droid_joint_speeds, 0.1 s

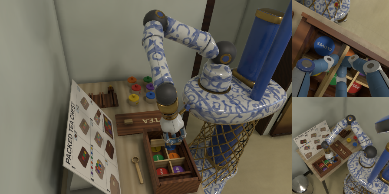R joints -153 -66 -110 116 -58 64 -4, 366 178 93, -27 3 -96, 21 98 -3, 1, tips 0 -11 146, 5 5 145, -5 5 144. Torso joints 571. Base. Camera 738 669 759, -34 -72 -60, -92 39 5

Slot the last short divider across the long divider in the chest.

[0.02, -0.10, -0.03, -0.06, 0.03, 0.02, -0.10, 0.87, 0.000, 0.000, 0.000, 0.000, 0.000, 0.000, 0.000, 0.000, 0.000, -0.001, 0.000, 0.000, 0.00]
